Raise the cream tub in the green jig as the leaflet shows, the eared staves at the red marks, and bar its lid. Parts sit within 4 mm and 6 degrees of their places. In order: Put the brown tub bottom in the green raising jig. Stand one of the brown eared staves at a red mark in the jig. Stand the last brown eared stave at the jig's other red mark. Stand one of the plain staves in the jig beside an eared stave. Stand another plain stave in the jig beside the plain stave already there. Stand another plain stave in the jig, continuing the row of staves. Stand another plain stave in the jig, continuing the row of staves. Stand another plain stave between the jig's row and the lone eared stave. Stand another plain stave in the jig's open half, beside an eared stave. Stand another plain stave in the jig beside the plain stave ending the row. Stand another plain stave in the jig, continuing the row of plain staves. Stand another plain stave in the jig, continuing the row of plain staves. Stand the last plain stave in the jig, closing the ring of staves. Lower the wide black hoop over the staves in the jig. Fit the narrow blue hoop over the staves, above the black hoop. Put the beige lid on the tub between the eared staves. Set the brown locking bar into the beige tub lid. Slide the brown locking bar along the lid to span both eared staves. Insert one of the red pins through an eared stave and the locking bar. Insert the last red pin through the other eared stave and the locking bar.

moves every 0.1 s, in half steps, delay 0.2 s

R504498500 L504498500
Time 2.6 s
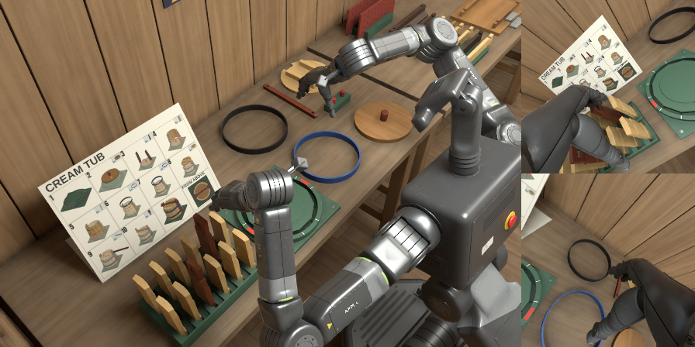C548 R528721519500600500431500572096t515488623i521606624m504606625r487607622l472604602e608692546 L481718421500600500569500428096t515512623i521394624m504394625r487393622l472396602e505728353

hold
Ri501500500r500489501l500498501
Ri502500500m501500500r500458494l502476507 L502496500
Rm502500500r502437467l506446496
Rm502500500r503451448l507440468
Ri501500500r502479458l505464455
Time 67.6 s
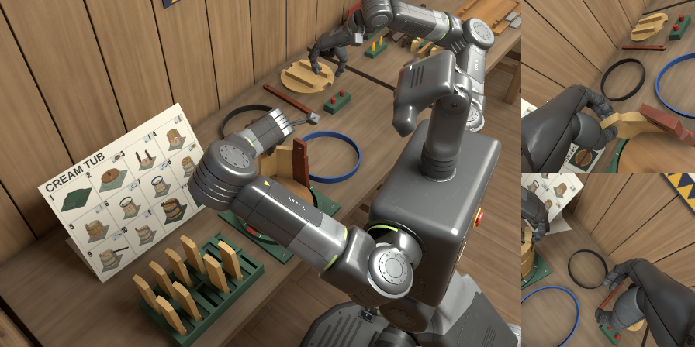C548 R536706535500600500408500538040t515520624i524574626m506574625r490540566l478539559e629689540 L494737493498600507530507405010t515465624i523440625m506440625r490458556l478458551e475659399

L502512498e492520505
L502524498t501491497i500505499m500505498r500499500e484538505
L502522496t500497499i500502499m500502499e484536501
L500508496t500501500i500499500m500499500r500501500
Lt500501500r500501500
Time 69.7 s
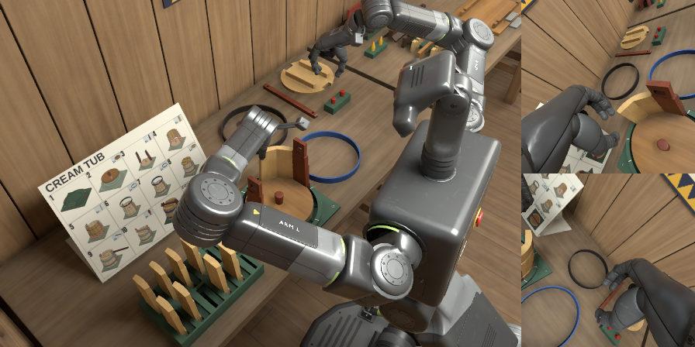C548 R536706534500600500407500538040t515520624i524574626m506574625r490540566l478539559e629690540 L489723476499600506509507401028t515474624i524432625m506432625r490460566l479461560e470658375

L457498359496554498500e500574373
L457512359496554500500e512568386
L457524361496554500500e519566398
L457536363498552500500e524560413
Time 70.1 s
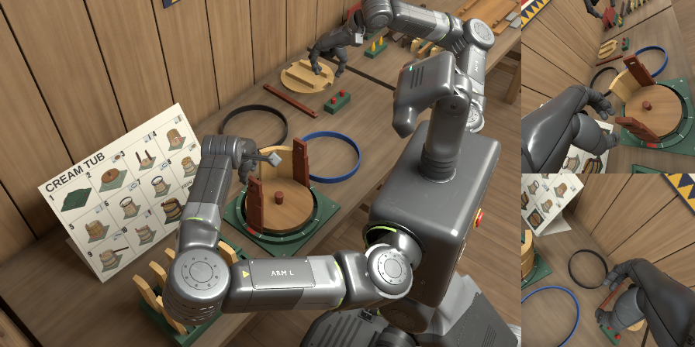C548 R536706534500600500408500538040t515520624i524574626m506574625r490540566l478539559e629690540 L481719451501600505475505403028t515474624i524432625m506432625r490460566l479461560e467671348

L460544371498550500500e527548425
L466554393498542500500
L477556424496530498500
L488542457496516498500
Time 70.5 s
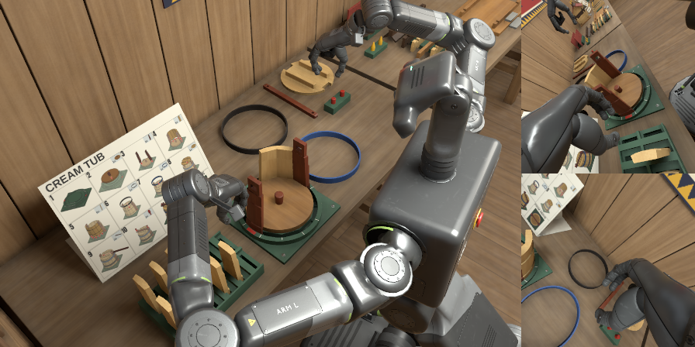C548 R536706534500600500408500538040t515520624i524574626m506574625r490540566l478539559e630690540 L473725425501600505444505417028t515474624i524432625m506432625r490460566l479461560e471682329

hold
hold
L500500500
hold
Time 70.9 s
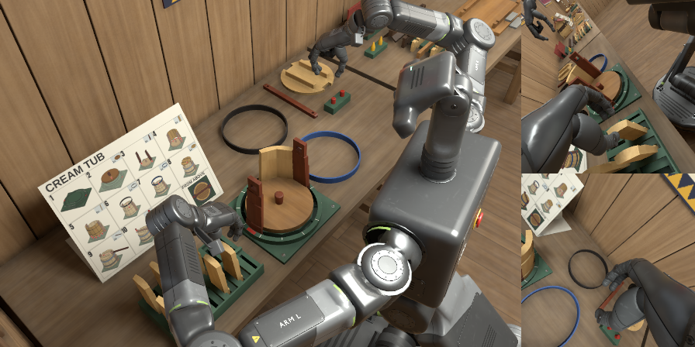C548 R536706534500600500408500538040t515520624i524574626m506574625r490540566l478539559e630690540 L470732415503600503433504426028t515474624i524432625m506432625r490460566l479461560e473686325

L498508500
L498526502498502500500
L498538502
L498544502
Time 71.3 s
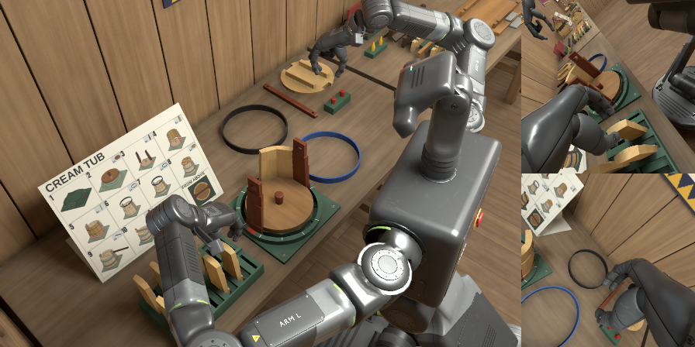C548 R536706534500600500408500538040t515520624i524574626m506574625r490540566l478539559e630690540 L470733415502600503433504426028t515474624i524432625m506432625r490460566l479461560e473687325

L500534500t500496500i500505500m500505500
Lt500490500i500510500m500510500
Lt501493499i500503499m500503499l500500499
Lt500501500i500501500m500501500l500499500
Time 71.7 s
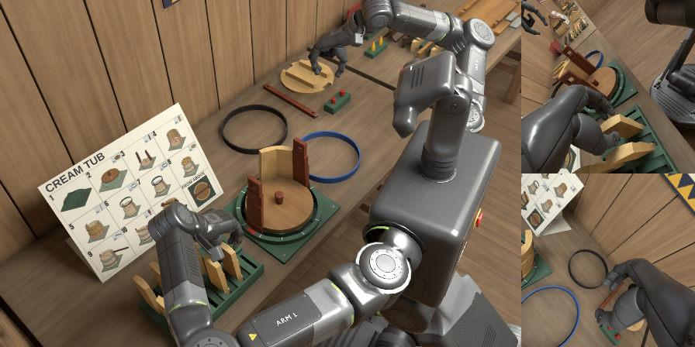C548 R536706534500600500408500538040t515520624i524574626m506574625r490540566l478539559e630690540 L469741415503600502433503426026t515474624i524433625m506433625r490460566l479461560e472689326

Lt500498500i500503500m500503500
Lt500499501i500503501m500504501l500500501
Lt500497500i500503500
Lt501494499i499503499m500503499l500500499
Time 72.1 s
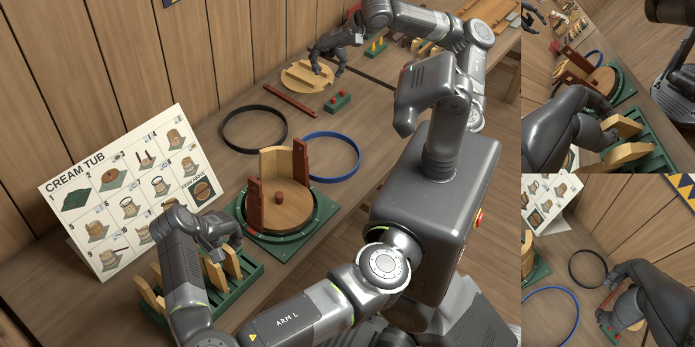C548 R536706534500600500408500538040t515520624i524574626m506574625r490540566l478539559e630690540 L469741415502600502433503426015t515469624i524438625m507438625r490460566l479460560e472689326

Lt502484494i499508497m499507496r500500498l501500497
Lt502479492i498510496m499510495r500500497
L500486500t502483494i499508497m499508496r500500497l501500497
L500464500i499509497m500508496r500500497
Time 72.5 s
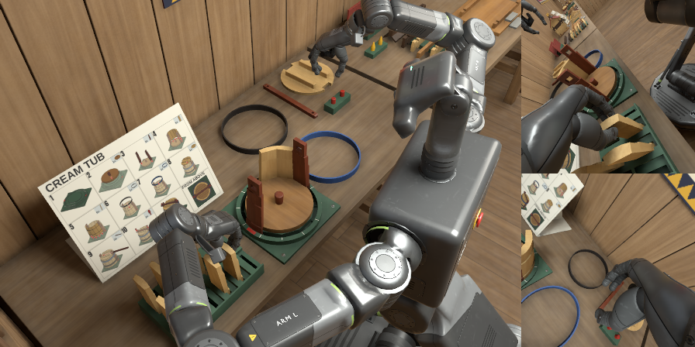C548 R536706534500600500408500538040t515520624i524574626m506574625r490540566l478539559e630690540 L469741415502600502433503426010t515466624i524441625m506441625r490460565l479461558e472689326

L498446502t501485495i499508498m500508497r500500497l500500498
L499442506500496500500r500500497l500500498
L496446522500486500500t501486496i498507498m499507497r500500497l500499498e495476511
L492454547500472500500t501488496i498506498r500499497l500499498e492474523
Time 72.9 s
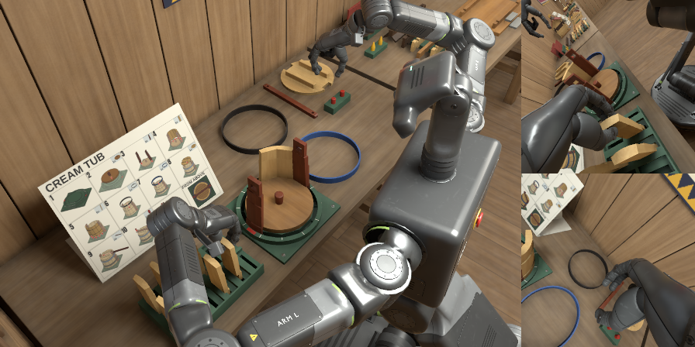C548 R536706534500600500408500538040t515520624i524574626m506574625r490540566l478539559e630690540 L469734415502600502433503426009t515466624i524442625m507441625r490460561l479461555e473688326

L491462573500458500500t501490497i499505498m499506497l500499498e485472534
L490472591500446500500t501491497m500505498r500499498l500499498e482470544
L493476603502438502500i500504498r500499499e482462550
L500484604502434502500m500504498l500499499e483456560
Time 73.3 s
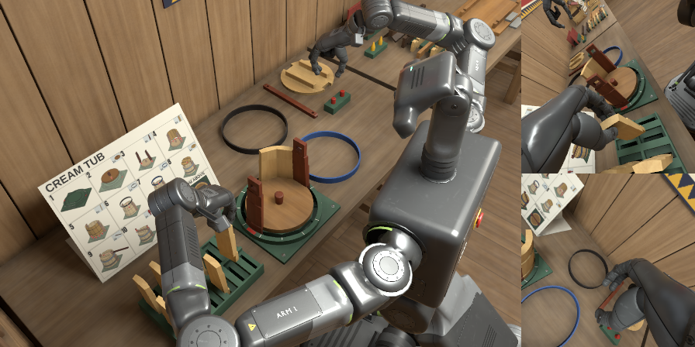C548 R536706534500600500408500538040t515520624i524574626m506574625r490540566l478539559e630690540 L468726425502600502449503414010t515466624i523441625m506441625r490460558l478459552e471683330

L505488604502434502500m500505498r499499499e486448568
L511494603502434502500t501489497i499506499m499506498r499499499e489440579
L517500603504434502500t501487496i498506498m499507497r500498499e494436589
L525506602504434502500e500434604
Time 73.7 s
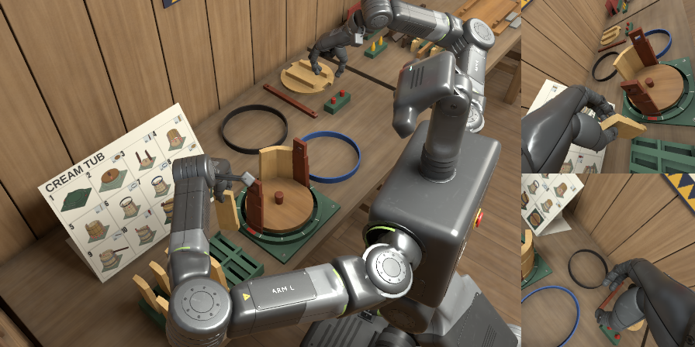C548 R536706534500600500408500538040t515520624i524574626m506574625r490540566l478539559e629690540 L467724445501600503489503401010t515466624i524441625m507441625r490458556l478458551e468675341

L531510600502434502500t501488497i499506498e507434618
L537514597502434502500m500506497
L541518597502434504500
L545524594502434504500t501490496i499505498
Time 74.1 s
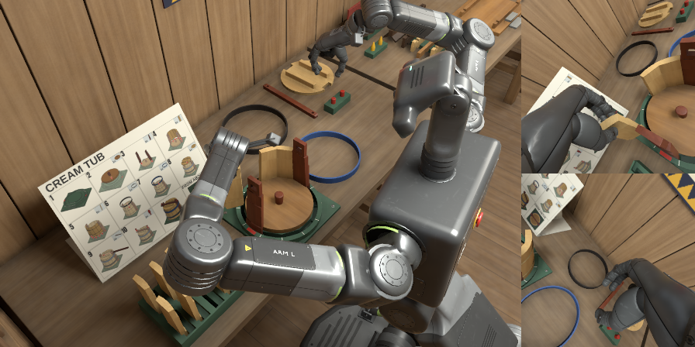C548 R536706535500600500408500538040t515520624i524574626m506574625r490540566l478539559e629690540 L472725465499600503532503405010t515466624i523441625m506441625r490457556l478458551e467663360

L544522584502442504500t500491497m500505498
L538520567502452502500t500492498i499504499m500504498e537494617
L526512544502468502500t501490497m500505498e532496581
L514506519t501489497i499505499
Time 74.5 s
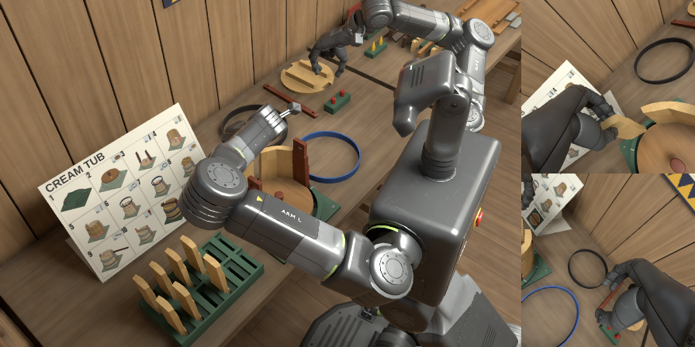C548 R537706535500600500408500538040t515520624i524574626m506574625r490540566l478539559e629690540 L480730482496600503566505425010t515466624i524441625m506441625r490457556l478458551e472658388

hold
Lt500491497
Li500504499
L502498498502498500500t500493498m499505498
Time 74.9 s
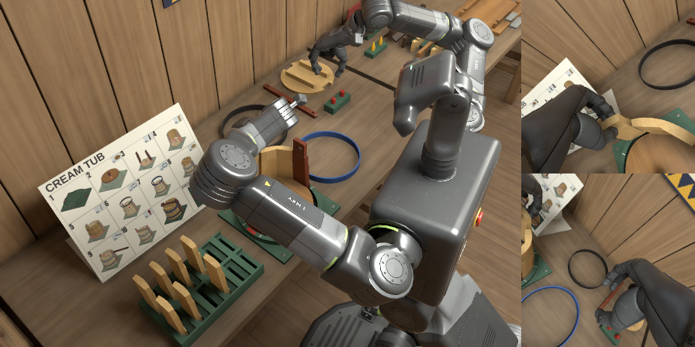C548 R536706535500600500407500538040t515520624i524574626m506574625r490540566l478539559e629690540 L483731487495600503574505433010t515466624i523441626m507441625r490457556l478458551e476657398

L506502501504498500500
L512508503506500499500m500504498
L510516501i499503499
L506522497
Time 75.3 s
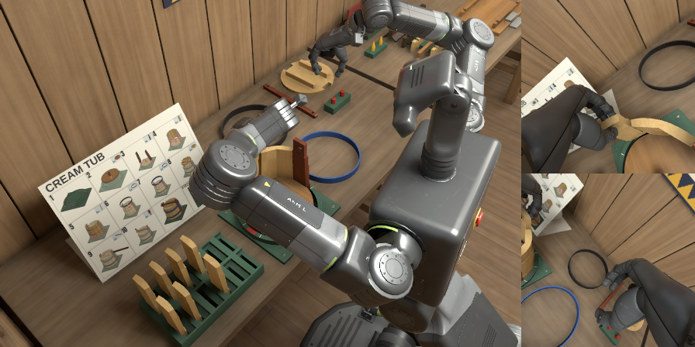C548 R536706535500600500408500538040t515520624i524574626m506574625r490540566l478539559e629690540 L483731487495600505574506434010t515467624i524441626m506441625r490457556l478458551e476658398

L502524496
L500520496
hold
L502502498
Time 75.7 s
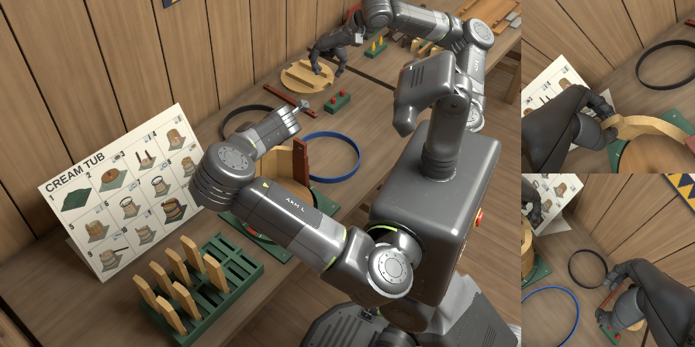C548 R536706535500600500408500538040t515520624i524574626m506574625r490540566l478539559e629690540 L484736487496600506574507433011t515467624i524441626m507441625r490457556l478458551e475660399

L502498498
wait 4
L500496496
hold
hold
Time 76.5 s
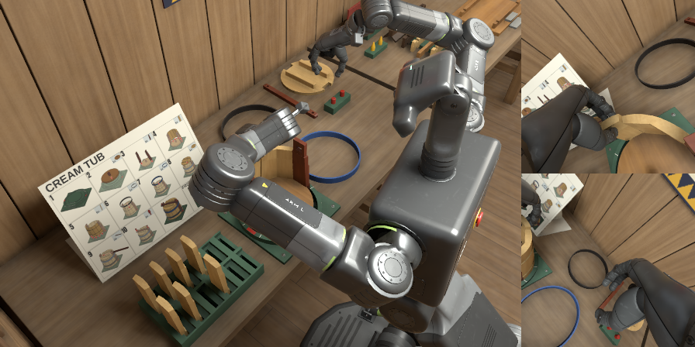C548 R536706535500600500408500538040t515520624i524574626m506574625r490540566l478539559e629690540 L484737487496600506574507433011t515467624i524441626m507441625r490457556l478458551e475661400

hold
L500502498502498498500
L500508498
L502516498
L502518498502500500500t501494499m500503499
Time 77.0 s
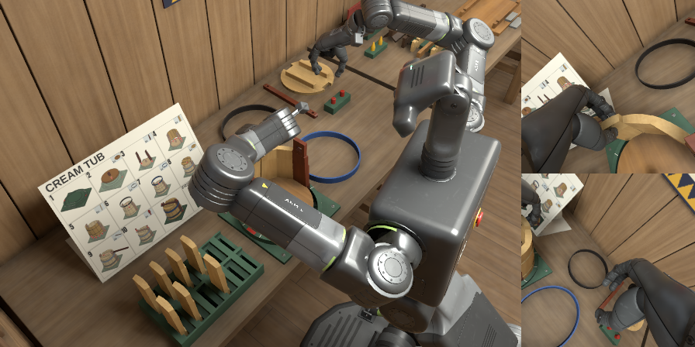C548 R536706535500600500408500538040t515520624i524574626m506574625r490540566l478539559e629690540 L484737487496600506575507434011t515467624i524441626m507441625r490457556l478458551e475661399

L502512498t500498500i500501500m500501500
Lt500501500i500499500m500499500
Li500498500m500499500
Lt500502500i500498500m500498500
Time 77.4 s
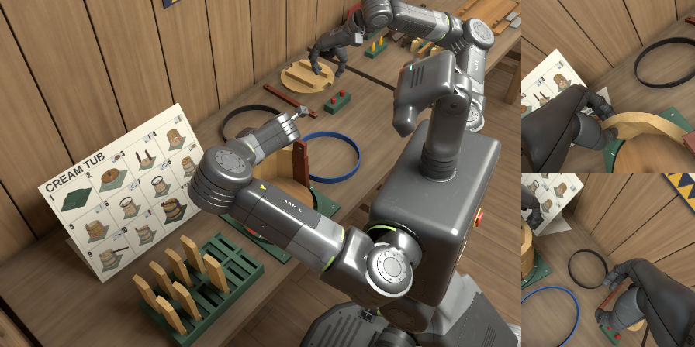C548 R536706535500600500408500538040t515520624i524574626m506574625r490540566l478539559e629690540 L484740487497600507575507434012t515468625i524441626m507440626r490457556l478458551e474663400

Lt500502500i500497500m500497500
Lt500505500i500493500m500494500r500501501l500501501
Lt500506500i500493500m500493500r500501502l500500503
Lr500502506l501502505
Lt501502500r500501504l500501503
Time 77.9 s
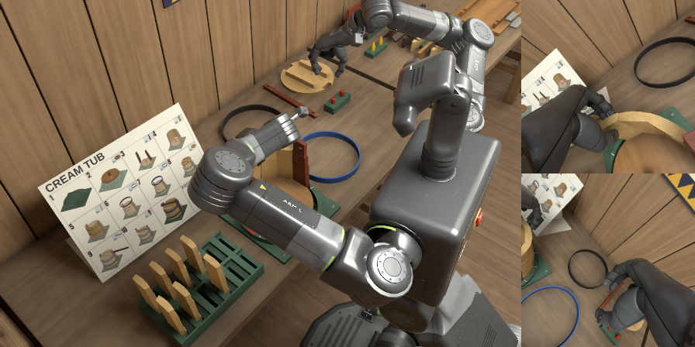C548 R536706535500600500408500538040t515520624i524574626m506574625r490540566l478539559e629690540 L484740487497600507575507434022t514472624i524435626m507435626r490458557l478459552e474663400

Lr500503504l501502504
Lr500502503
L500494498r500501503l501501503e504492502
L500470496e508480495
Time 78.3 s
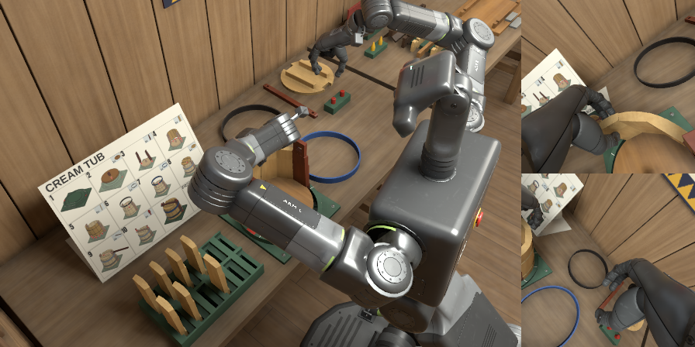C548 R536706535500600500408500538040t515520624i524574626m506574625r490540566l478539559e629690540 L484740487497600507575507434028t515475624i524432626m507431626r490460562l479461557e474663400

L497444492500502500500r500499501e508466481
L488434475500514500500r500499501
L476446452498530500500r500499501
L461466425498548500500
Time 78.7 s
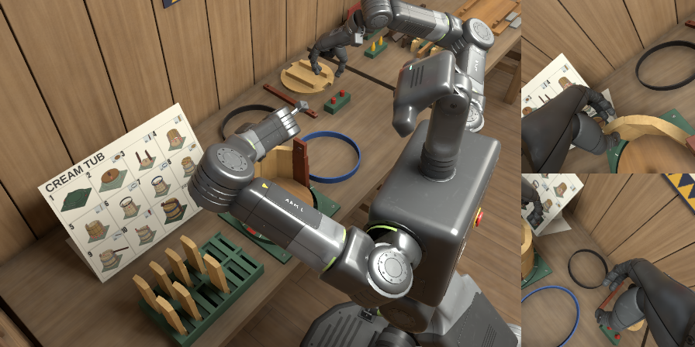C548 R536706535500600500408500538040t515520624i524574626m506574625r490540566l478539559e629690540 L484734487497600507574507433028t515475624i524432626m507431626r491460565l479461559e475660398

L449480408498560500500e467510358
L447488402498564498500
L449492404498562498500
L451494408498560500500
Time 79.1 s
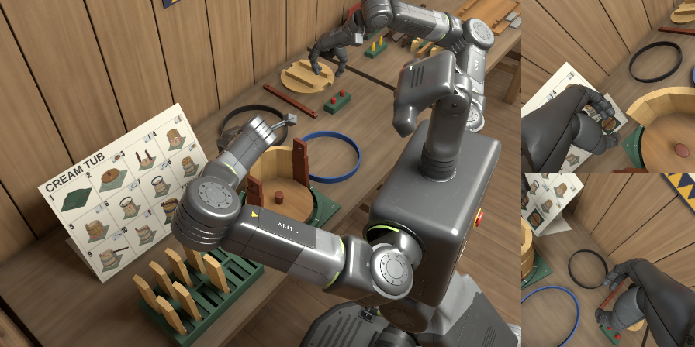C548 R536706534500600500407500538040t515520624i524574626m506574625r490540566l478539559e629690540 L476728473499600506549506413028t515475624i524432626m507431626r491460565l479461559e469659378

L452496412498560502500e490566390
L448496410498562502500e489594403
L445498405498564500500e494598416
L445498399498568500500
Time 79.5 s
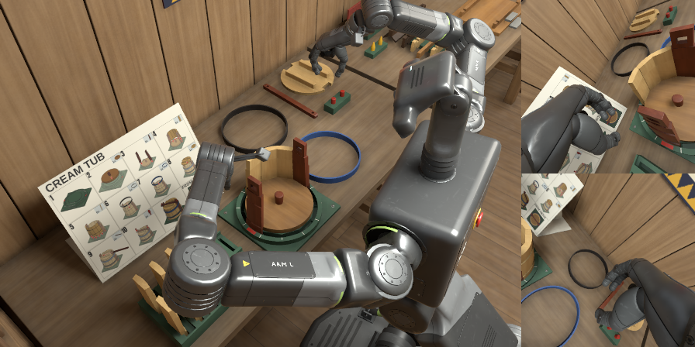C548 R537706535500600500408500538040t515520624i524574626m506574625r490540566l478539559e630690540 L467727455501600505511505401028t515475624i524432626m507431626r491460565l479461559e467667353

L444500397500570500500
L447502398500570502500
L447506400498570502500
L452514410498562502500e500516496
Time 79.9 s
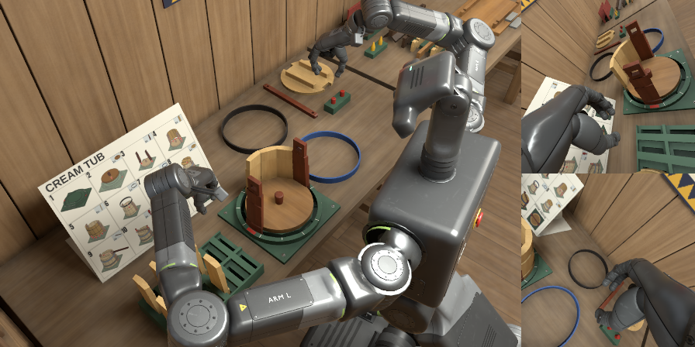C548 R536706534500600500408500538040t515520624i524574626m506574625r490540566l478539559e630690540 L456727437503600505469505405028t515475624i524432626m507431626r491460565l479461559e467683340

L461528429498548502500
L476532454496532502500
L490522479
L499506494498506500500
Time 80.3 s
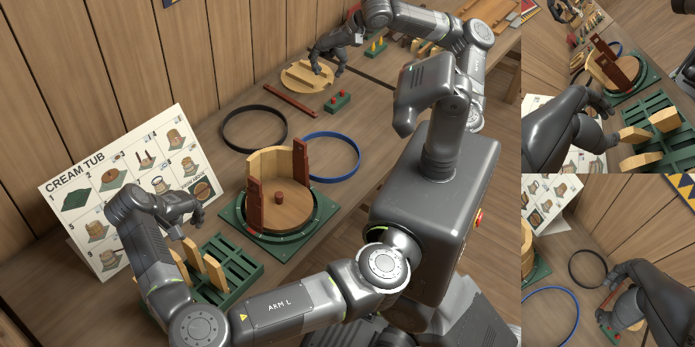C548 R536706534500600500408500538040t515520624i524574626m506574625r490540566l478539559e630690540 L447731421502600504437505423028t515475624i524432626m507431626r491460565l479461559e467687337

hold
hold
hold
hold
L500500500
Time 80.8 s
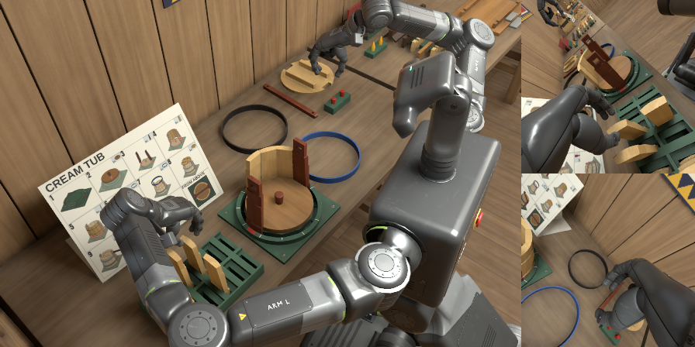C548 R536706534500600500408500538040t515520624i524574626m506574625r490540566l478539559e629690540 L447732419503600503433504426028t515475624i524432626m507431626r491460565l479461559e467689337

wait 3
L500514502
L500532502498500500500
L500542502
L500540500t500497500i500505500m499504500
L502526500t500495500i500507500m499506500
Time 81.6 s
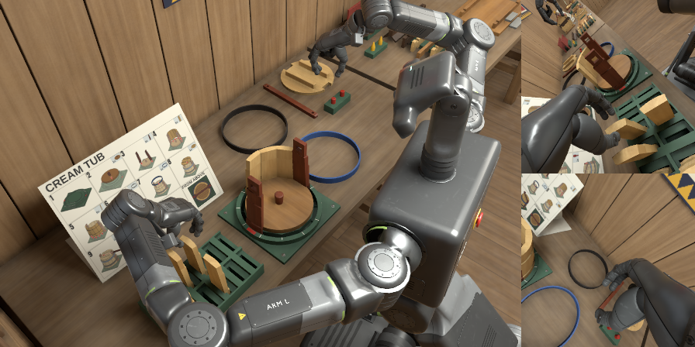C548 R536706534500600500408500538040t515520624i524574626m506574625r490540566l478539559e629690540 L447735420502600502433503426028t515475624i524432626m507431626r491460565l479461559e466690338

L502510498t500495500i500507500m500506500
Lt500496500i500506499m500506499
Lt500496500
Lt500496500m500503500
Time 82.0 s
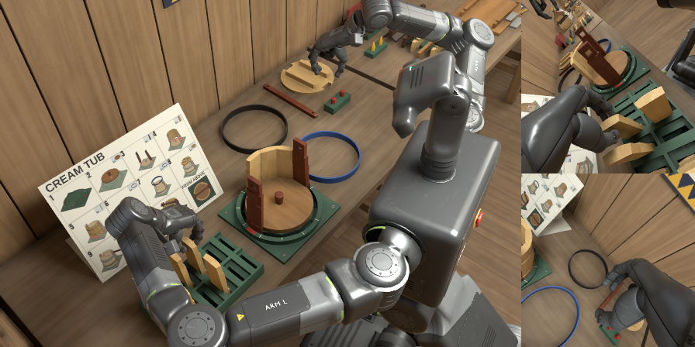C548 R536706534500600500408500538040t515520624i524574626m506574625r490540566l478539559e629690540 L447741420503600502433503426018t515470624i524438626m506437626r491460565l479461559e466692338

Lt500496498i499503499m500502499
Lt501487496i499507498m500506498r499500498l500499498
L502494498t502481493i498511497m499509496r500500497
L502474500t502482494i498510497r500500497l501500497
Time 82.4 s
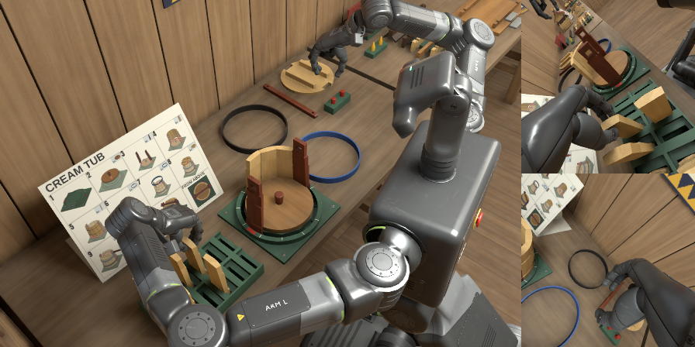C548 R536706534500600500408500538040t515520624i524574626m506574625r490540566l478539559e629690540 L447741420502600502433503426012t515468624i524441625m506441625r491460565l479461559e466692338

L502452500r500500497l501500498e500478502
L502440502500498500500t501484495m500507497r500500497l501500498
L505446506500492500500t501486495i499508497m500506497r500500497l500500498
L512460521500478500500t501487496i499507497m500505498r500500497l500500498
